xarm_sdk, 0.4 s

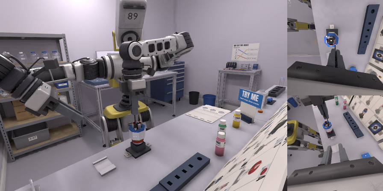R 410 -331 222, 0 71 -71, 100 0 0, 22. L 388 -140 186, 0 0 -100, 100 -7 0, 3. Base. Camera 860 -354 394, -84 45 -28, 48 87 -4
right.set_servo_cartesian([410.3, -331.0, 222.4, 179.9, -44.9, 90.0])
right.set_gripper_position(172)
left.set_servo_cartesian([387.6, -140.0, 185.7, 179.9, 0.2, 86.2])
left.set_gripper_position(26)
base.move(0.0, 0.0, 0.0)

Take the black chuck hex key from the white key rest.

right.set_servo_cartesian([411.1, -330.9, 222.4, 180.0, -45.0, 90.0])
left.set_servo_cartesian([387.6, -139.8, 181.7, 179.9, 0.0, 33.6])
left.set_gripper_position(1)
base.move(-0.2, 0.0, 0.0)
